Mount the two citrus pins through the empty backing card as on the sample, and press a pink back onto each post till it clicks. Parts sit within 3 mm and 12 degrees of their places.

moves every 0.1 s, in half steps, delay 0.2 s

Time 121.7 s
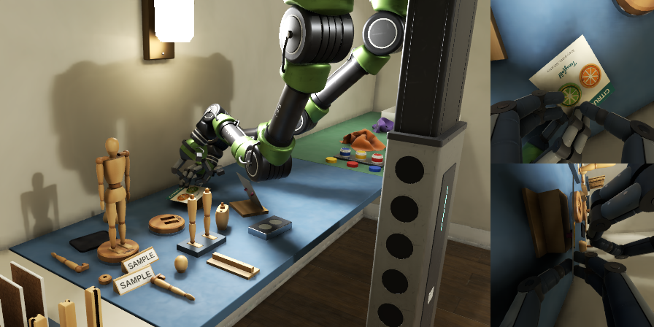C517 R451638623452526416487403478000t500495644i512508646m488506646e546576623 L458631614493600499403493477021t500519629i512481631m488481631e517590542

hold
hold
hold
hold
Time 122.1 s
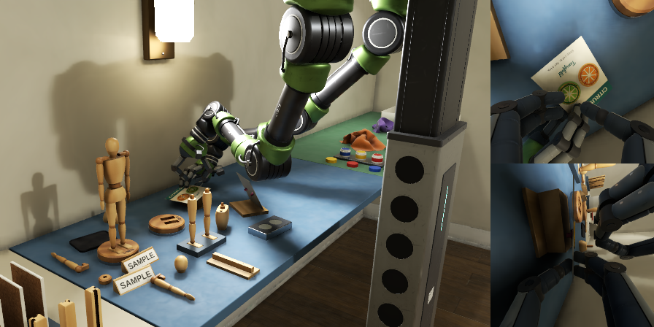C517 R451638623452526416487403478000t500495644i512508646m488506646e546576623 L458630614493600499403493477020t500519629i512482631m488481631e516589542

R500498497495500503500 L501492496
R501496496489500507500 L502484494
R507486498485500508500 L502474491
R517478498487500510500 L503468490
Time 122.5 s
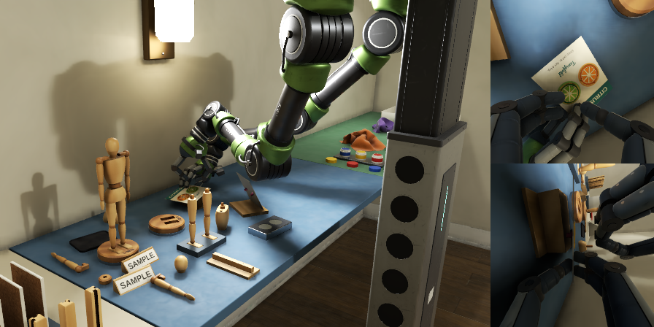C517 R451638623452523416488403480000t500495644i512508646m488506646e545575624 L458630614493600499403493477020t500519629i512482631m488481631e516590542

R529480503489500507500 L503464490
R536490504495500503500 L505462488
R530502504501500498500 L503464487
R519510503508500496500 L502468488
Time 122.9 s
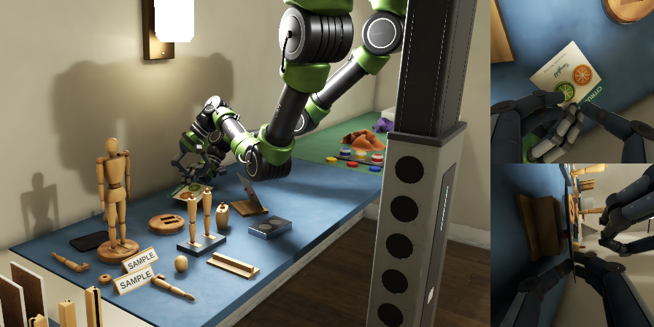C517 R454636623451516414492401486000t500495644i512507646m488507646e549578624 L458624612493600499403493477020t500519629i512482631m488481631e517590542

R507512501519500490500 L501472490
R504512498526500485500 L501478493
R501508498531500482500 L501484496
R501508498533500483500
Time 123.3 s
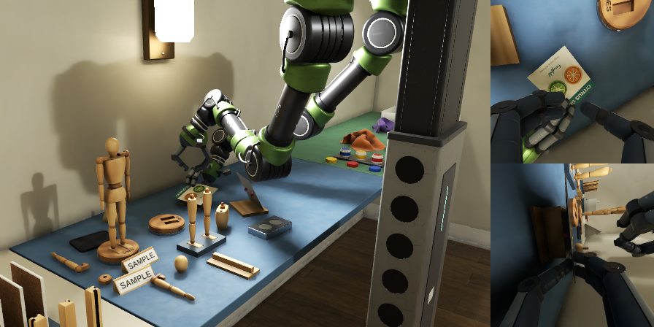C517 R457638624452525416487403479000t500495644i512507646m488507646e551581622 L458620611493600499403493477020t500519629i512482631m488481631e516590542

R501508498528500485500 L503496497
R501506498523500488500
hold
hold
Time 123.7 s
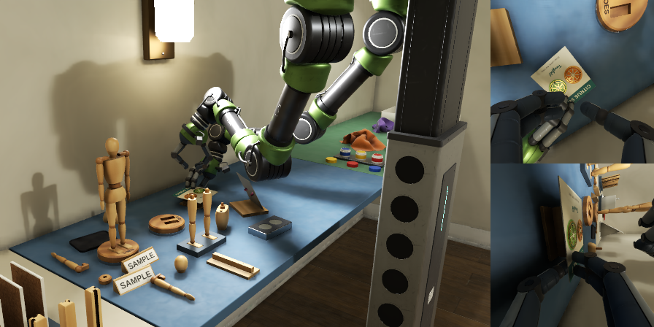C517 R457639624454542421479409464000t500494645i512507646m488507646e552583619 L458619611493600499403493477020t500519629i512482631m488481631e516590542

hold
hold
R501502498501500498500
hold
hold
